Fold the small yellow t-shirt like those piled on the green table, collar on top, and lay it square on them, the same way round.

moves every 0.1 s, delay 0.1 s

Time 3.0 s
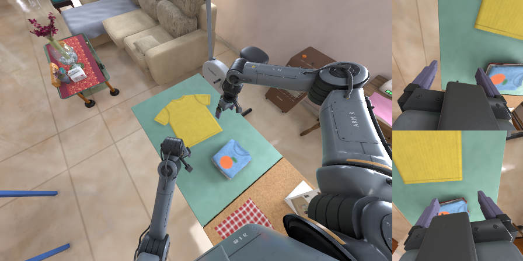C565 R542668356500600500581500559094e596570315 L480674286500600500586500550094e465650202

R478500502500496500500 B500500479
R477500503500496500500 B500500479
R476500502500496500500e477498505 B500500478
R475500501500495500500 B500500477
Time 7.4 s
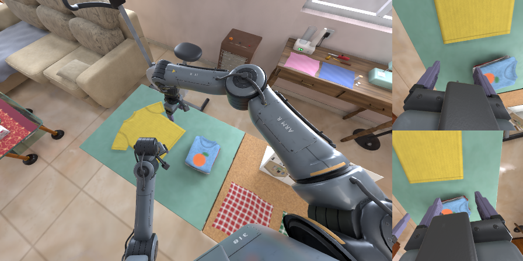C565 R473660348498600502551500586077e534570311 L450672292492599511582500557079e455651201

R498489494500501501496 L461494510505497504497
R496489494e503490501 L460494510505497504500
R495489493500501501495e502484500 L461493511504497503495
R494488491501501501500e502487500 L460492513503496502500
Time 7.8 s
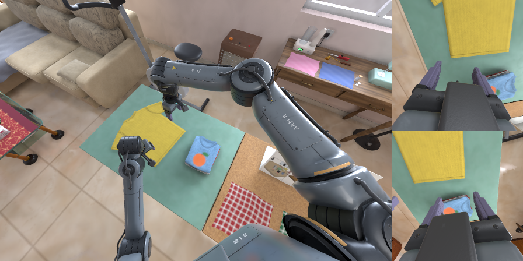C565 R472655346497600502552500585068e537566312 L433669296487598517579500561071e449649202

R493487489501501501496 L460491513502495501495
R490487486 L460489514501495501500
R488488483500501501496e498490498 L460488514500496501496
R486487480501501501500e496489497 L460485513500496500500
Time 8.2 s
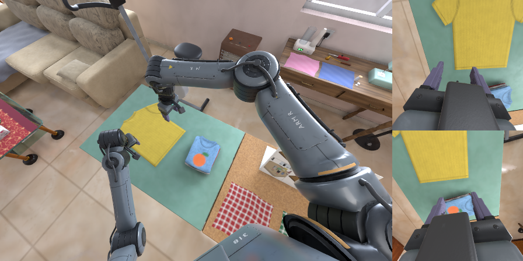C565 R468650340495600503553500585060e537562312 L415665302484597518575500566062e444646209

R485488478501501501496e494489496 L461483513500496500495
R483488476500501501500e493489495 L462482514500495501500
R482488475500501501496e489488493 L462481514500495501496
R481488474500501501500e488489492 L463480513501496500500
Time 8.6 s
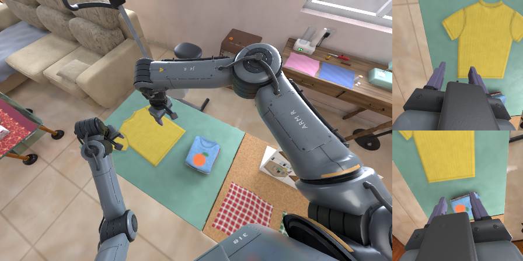C565 R461644330494600504555500584052e535557310 L397658308483597517570500571053e437639219

R480489473500501501496e488492492 L465480513501496500496
R480489473501501501500e484488489 L467479513500496500500
R480489472501501501497e484487488 L468478513500496501497
R480489472e484491488 L470479512500497501500
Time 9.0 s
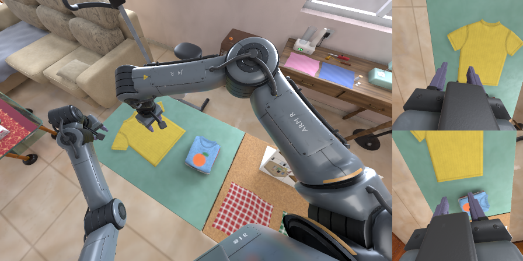C565 R452639318492600506556499583045e529551306 L382648314482597516566500575046e429629228

R480490472500500501497 L472480512500497500497
R481491474500501501500 L473480512500497500500
R482492476 L475481511500497500497
R483492476 L478482510500497500500
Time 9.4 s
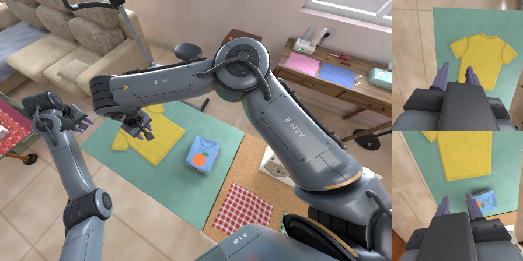C565 R443635306491599506557500582042e522549301 L369639320481597515562500579040e422617236

R484492477501500501496 L480483510501497501500
R485493480 L482484509501498501500
R488495483500501500500 L485487507500498500500
R492497490 L491492504
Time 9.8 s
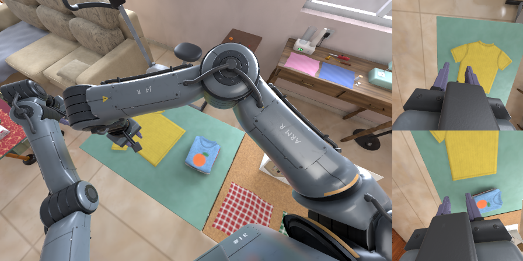C565 R436631296490599507558500582038e516548296 L360632324481597514559500581040e417605241

L497497502500500500497
L501501500500500500497
hold
L500500500
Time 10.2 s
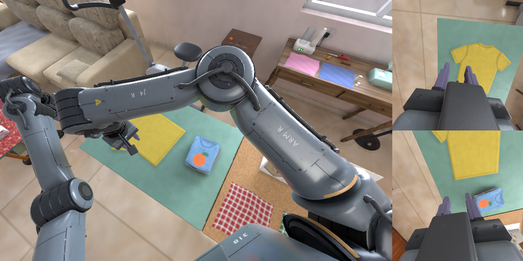C565 R435631295490599507558500581038e514548294 L359631324481597514558500581037e415600242

hold
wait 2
R500501499 L500501500
R500504499e501501500 L500504500e500506499
R500508500e501505500 L501509500e500511499
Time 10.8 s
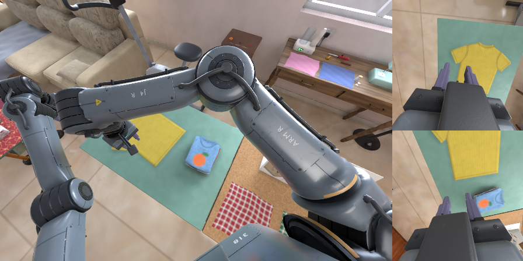C565 R435631295490599507558500581038e514548294 L359631324481597514558500581037e415600242

R500512500e501511500 L501513499e500514499
R500515500e500515500 L500515500e500516500
R500520500e500520501 L499519500e500520500
R500523500e500523501 L500523500e501523500
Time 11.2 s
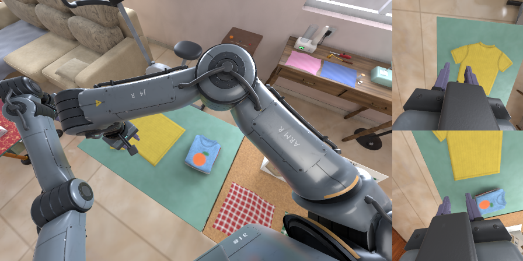C565 R435631295490599507558500581038e514547294 L359631324481597514558500581037e415601242

R500526501e500524501 L500526500e501524499
R500526500e500524501 L500526501e500524499
R500524500e500523501 L500524500e500523499
R500521500e501521501 L500521500e500523499
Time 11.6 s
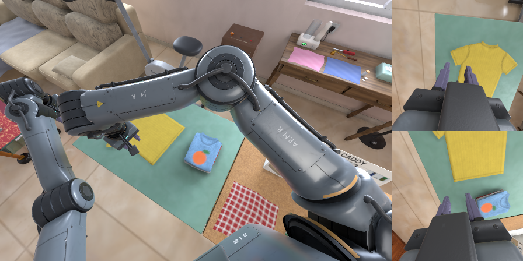C565 R435632295490599507558500581038e514548294 L359632324481597514558500581037e415601242

R500522500e501522501 L500522500e500523500
R500522500e500522501 L500522500e500523500
R500522500e500522501 L500522500e500523500
R500522500e500521500 L500521500e500522500
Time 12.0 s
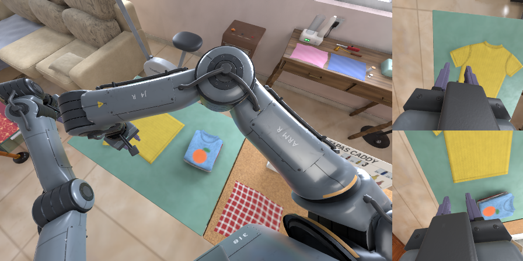C565 R435632295490599507558500581038e514548294 L359633324481597514558500581037e415601242

R500522500e500521501 L500521500e500522500
R500522500e501522501 L500522500e500522499
R500522500e501522501 L500522500e500522499
R500520500e501521500 L500520500e500522500
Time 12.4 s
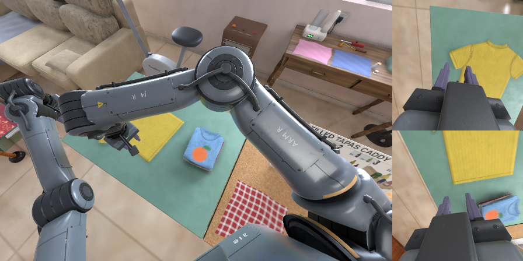C565 R435633295490599507558500581038e514548294 L359633324481597514558500581037e415601242

R500522500e500521500 L500522500e501523500
R500522500e500522501 L500523501e501523500
R500522500e500522501 L500522500e500522500
R500520500e501521500 L500520500e500522499
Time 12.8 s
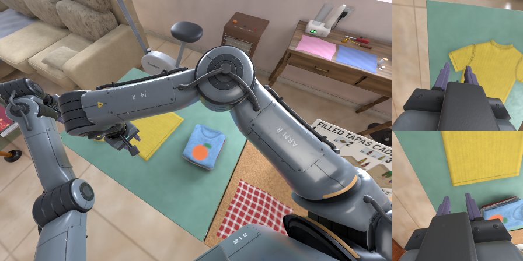C565 R435633295490599507558500581038e514548294 L359633324481597514558500581037e416601242

R500521500e500521500 L500521500e500522499
R500522500e500521501 L500522500e500522499
R500521500e500521501 L500521500e500522500
R500521500e500521501 L500521500e500522500
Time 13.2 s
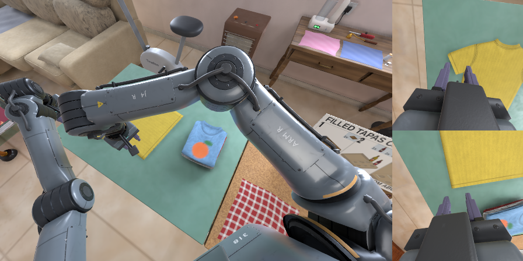C565 R435632295490599507558500581038e514548294 L359633324481597514558500581037e415601242

R500522500e500521501 L500521500e500522500
R500522500e500521501 L500521500e500522500
R500519500e501520500 L500520500e500522500
R500516500e501518500 L500516500e500520500
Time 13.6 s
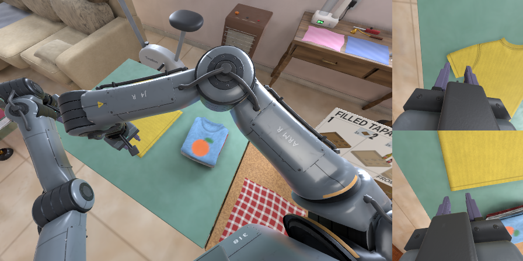C565 R435632295490599507558500581038e514548294 L359632324481597514558500581037e416601242

R500512500e501514500 L500511501e500515500
R500507500e500508500 L499507501
R499503501 L499504500
hold
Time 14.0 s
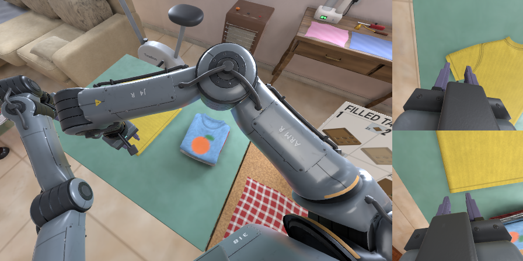C565 R435631295491599507558500581038e514547294 L359630324481597514558500581037e415600242

hold
hold
R500505499 L500505501
R499510500 L499510501
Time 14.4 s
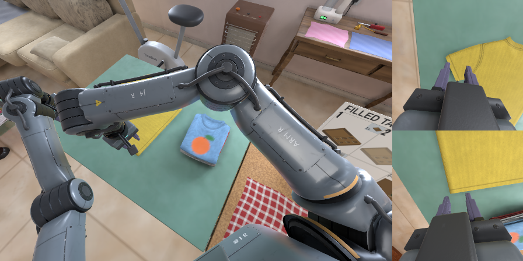C565 R435631295490599507558500581038e514547294 L359631324481597514558500581037e415601242

R499514500 L499514500
R499516500 L499515501
R498518500499500499500 L499517501500501500500
R497519500 L499519501
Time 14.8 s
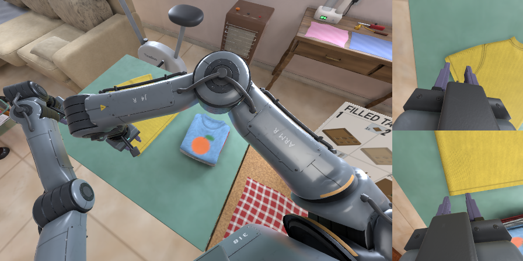C565 R435637295491599507558500581038e513550294 L358637325481597514558500581037e416601242

R497519499 L498520501
R498519500500501500500 L499519501
R498518500500501499500 L499518501
R498516500 L499517501
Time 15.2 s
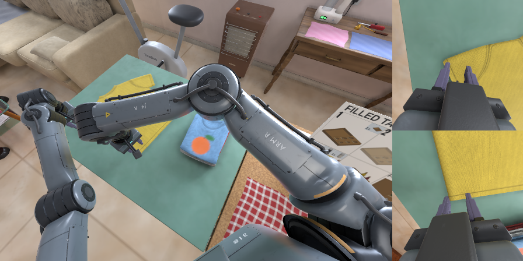C565 R434645295492599506559500581038e510556293 L358645325481597514559500581037e416603241

R498514500 L498513501500501499500
R499511501 L499510500
L499506501500500500500
R500501500 L500503500
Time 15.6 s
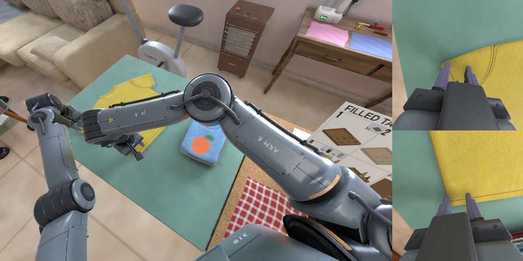C565 R433651295493600506559500581038e508560292 L357651326482597514559500580037e416602242

R500500499499500500500
hold
hold
hold
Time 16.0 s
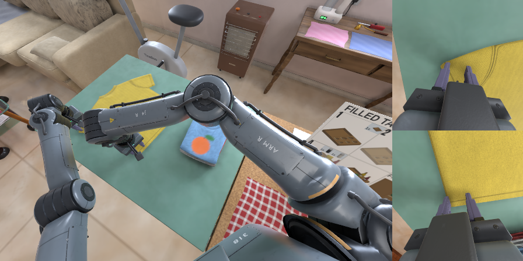C565 R433652295492600505559500581038e508561292 L357652326482597514559500581037e416602242

R500502501 L500502500
R500503501 L499503500
R500503500 L499503501
R499503500 L499503501
R499503500 L500504500
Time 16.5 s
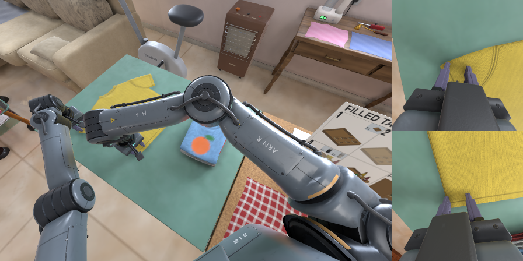C565 R433653295493600505559500581038e508561292 L357653326482597514559500581037e416601242

L500504500
hold
hold
hold
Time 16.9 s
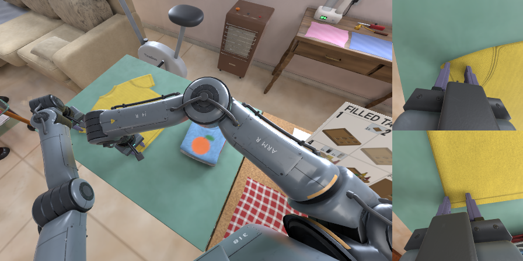C565 R433653295492600505559500581038e508562292 L357653326482597514559500581037e416601242

R501501500
R501502500
R500503500
R500503500
hold
R501504500 L500505499
hold
L501504499
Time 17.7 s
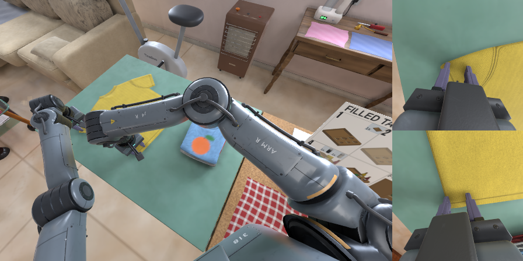C565 R433654295493600505559500581038e508562291 L357653326482597514559500581037e416601242

L501504499
R501504500500500500494 L501504499500500500495
hold
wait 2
L500505499
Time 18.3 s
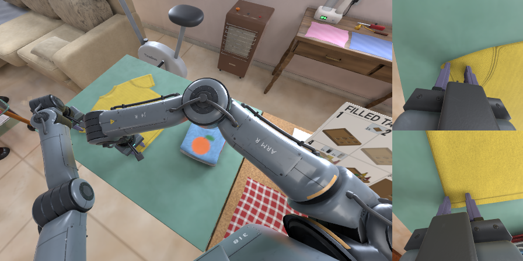C565 R433654295493600505559500581032e508562291 L357653326482597514559500581032e416601242

hold
R500504499500500500495 L501504499500500500495
hold
R501504498500500501495 L501505498500500500495
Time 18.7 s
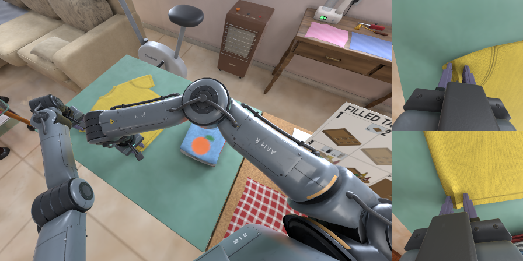C565 R432654295493600505559500581028e507562291 L357653326482597514559500581028e416601242

hold
R501504498500500500495 L501505498500500500495
hold
R501505498499500500494 L501505498499500500495
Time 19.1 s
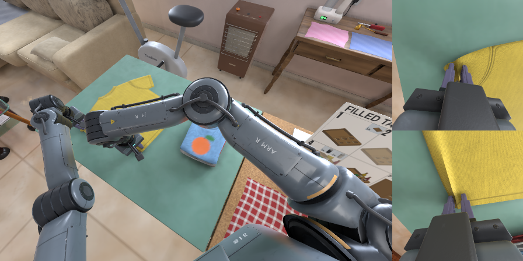C565 R432654295493600506559499581018e508562291 L357653326481597514559500581018e416601242

hold
R502504498500500500496 L501505498500500500495
hold
R501504498500499500497 L501505498500500500497
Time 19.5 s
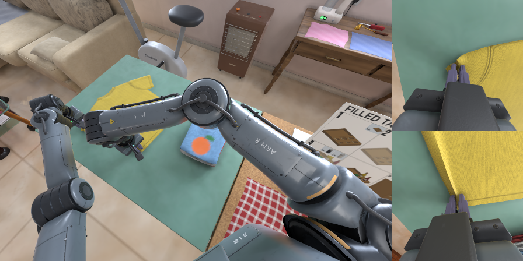C565 R432654295493600506559500580010e508562291 L357653326481597514559500581008e416601242

hold
hold
hold
hold
R502504498500500500490
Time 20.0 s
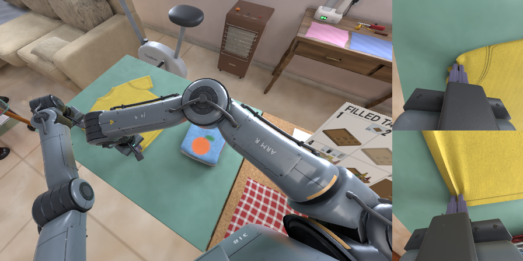C565 R432654295493600506559499581006e507562291 L357653326481597514559500581003e416601242

hold
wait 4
R501505499
hold
hold
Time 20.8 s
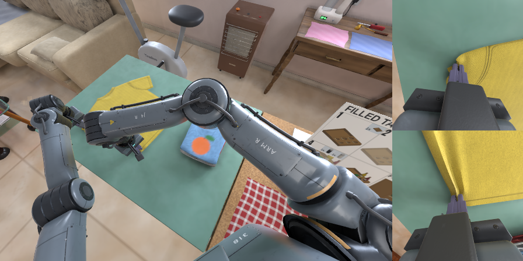C565 R432654295493600506559499581004e507562291 L357653326481597514559500581003e416601242

R502504498
hold
hold
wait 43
Le496500498
